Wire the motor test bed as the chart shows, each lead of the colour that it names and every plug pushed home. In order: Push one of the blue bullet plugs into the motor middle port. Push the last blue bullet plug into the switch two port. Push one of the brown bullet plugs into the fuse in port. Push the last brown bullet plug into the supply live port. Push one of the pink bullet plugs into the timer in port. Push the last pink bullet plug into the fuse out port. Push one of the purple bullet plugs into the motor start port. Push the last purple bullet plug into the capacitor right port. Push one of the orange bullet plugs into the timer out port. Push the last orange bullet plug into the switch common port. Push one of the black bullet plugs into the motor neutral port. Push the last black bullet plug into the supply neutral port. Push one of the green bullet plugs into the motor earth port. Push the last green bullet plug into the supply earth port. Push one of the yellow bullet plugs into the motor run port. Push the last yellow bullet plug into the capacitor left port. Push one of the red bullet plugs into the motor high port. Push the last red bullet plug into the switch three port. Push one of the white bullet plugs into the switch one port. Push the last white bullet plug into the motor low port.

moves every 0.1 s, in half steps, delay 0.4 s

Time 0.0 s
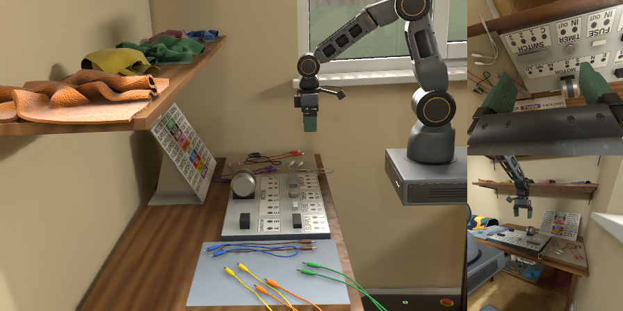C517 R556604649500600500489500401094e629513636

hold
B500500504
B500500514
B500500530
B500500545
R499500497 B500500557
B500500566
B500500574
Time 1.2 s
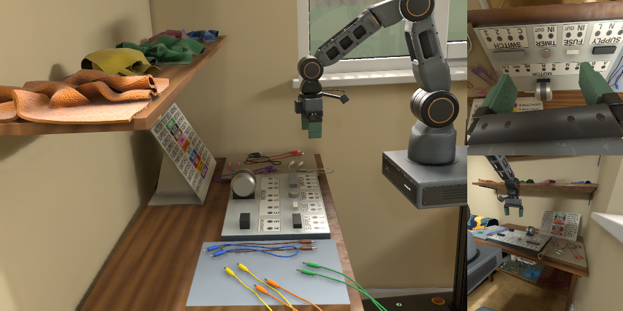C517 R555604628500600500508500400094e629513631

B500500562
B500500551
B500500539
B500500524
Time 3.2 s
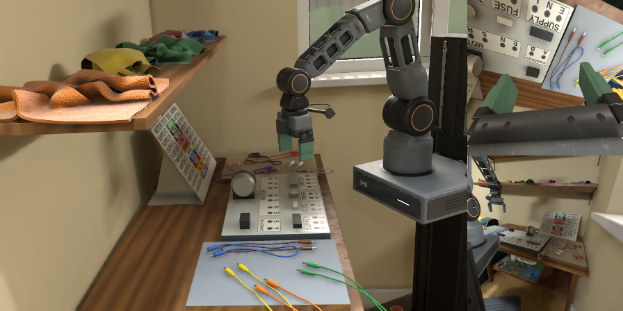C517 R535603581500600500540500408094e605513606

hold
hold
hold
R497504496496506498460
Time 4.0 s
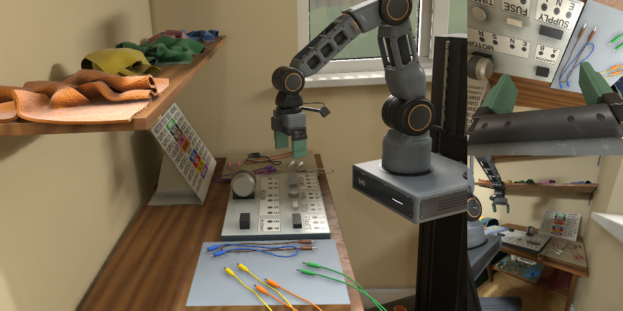C517 R533604587500600500534500406094e604513608

R481520480480532490460
R479520479481534493461
R479520479481534493500
R479518479479534492500
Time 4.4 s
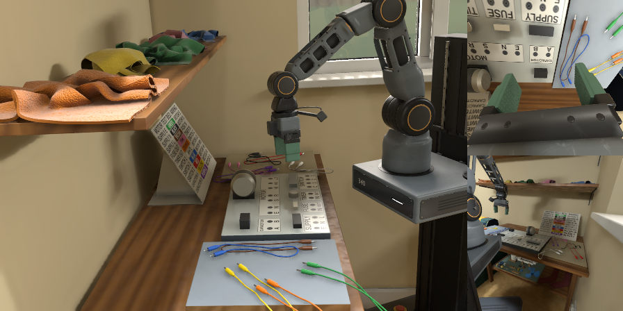C517 R531607583503599489517489402077e600514607

R479518479480534490500
R479518479482534491500
R479518479481534493500
R478518478481532493500
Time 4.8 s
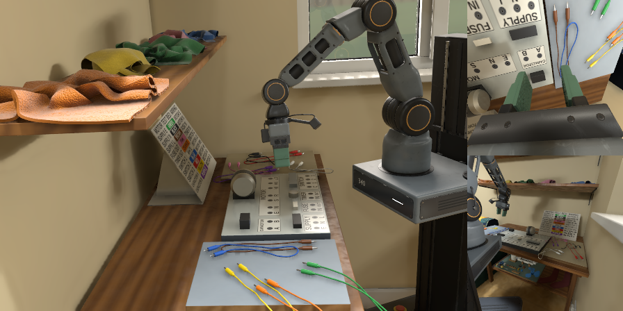C517 R526611579504597474492475404041e594516607

R477518480479532492500
R477518480480534490500
R477518480482534491500
R477518480482534491500
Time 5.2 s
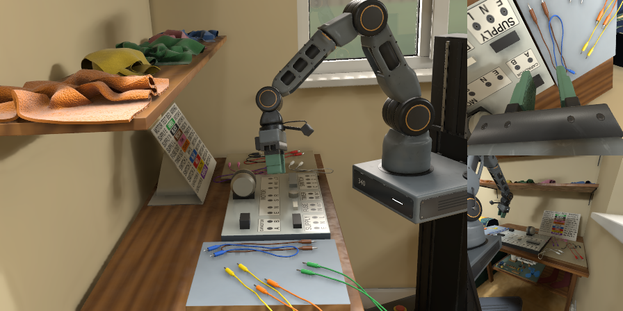C517 R522615574502592461468463413033e588519607

R475516479482534491500
R474516480482534491500
R474516480482534491500
R474516480482534491500
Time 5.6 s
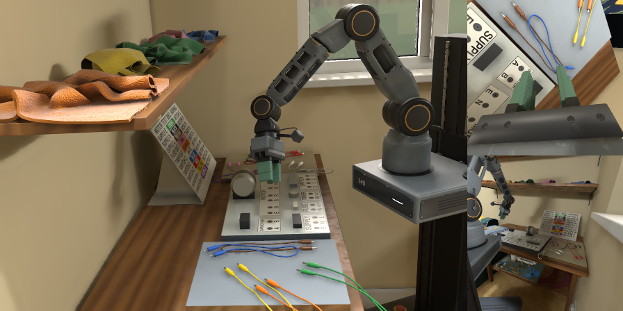C517 R517619570497586449446455429033e583521606

R474516480482534491500
R474516480483534489500
R474516480483534489500
R473516482483534489500
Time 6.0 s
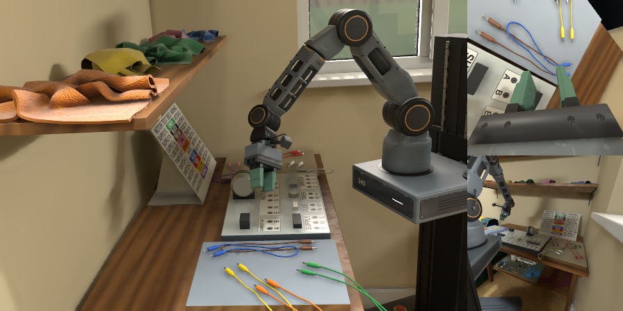C517 R511622566489579439427452451033e578524606

R473516482483534489500
R473516482483534489500
R473514482483534489500
R473516482483534489500
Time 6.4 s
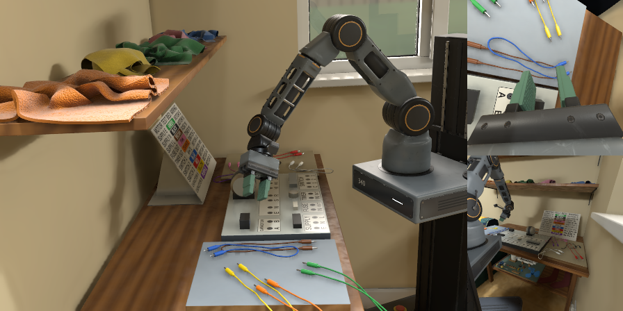C517 R506625562479572434415453476033e574528605

R472516484483534489500
R474516485485534490500
R474514485485536490500
R474516485483534489500
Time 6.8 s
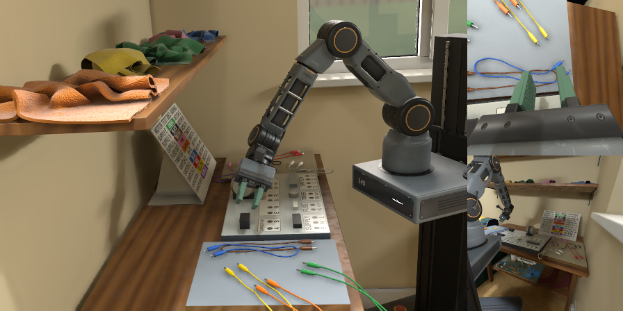C517 R500629558468566432409459504033e570531603

R472516484483534489500
R473518487484534488500
R476518486484534488500
R475520488483534489500
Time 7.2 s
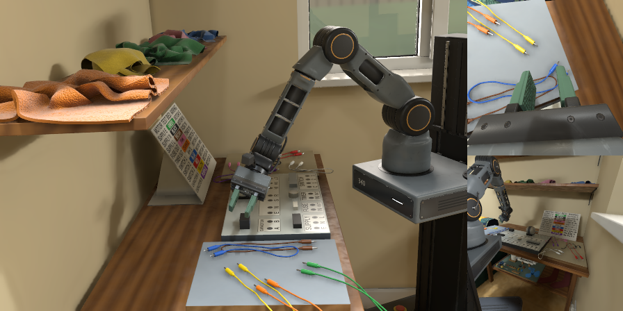C517 R494632555456561434410468531033e567535600

R473520487483534489500
R475522488485534490500
R477528488486532488500
R482538491487528489500
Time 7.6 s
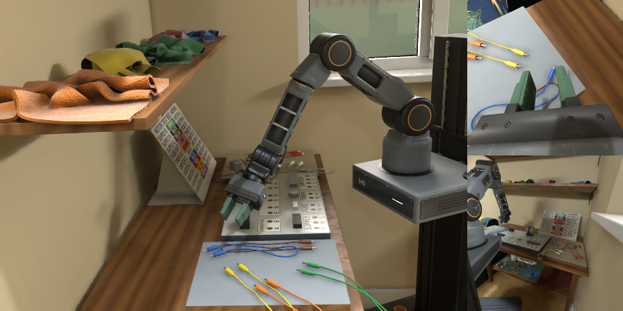C517 R489636552445557439419482555033e564539596

R486546493488524492500
R493544496493514496500
R498536499498506499500
R501520503
